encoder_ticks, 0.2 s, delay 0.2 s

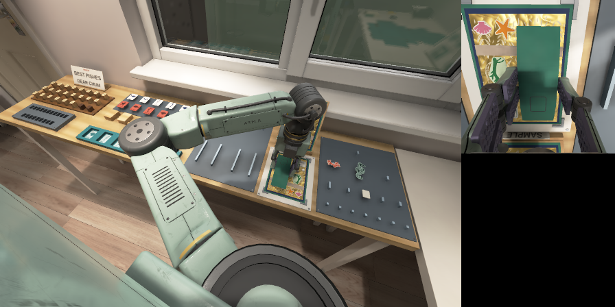R joints -68 89 82 122 -93 -97 118, 628 53 38, 0 0 -100, -14 99 0, 48. Torso joints 577. Base. Camera 224 36 548, 56 30 -77, 46 -89 0
1270,3056,2986,3441,989,943,3387,48,577,0,0,2048

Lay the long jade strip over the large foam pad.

1270,3052,2993,3441,996,945,3386,46,577,0,0,2048
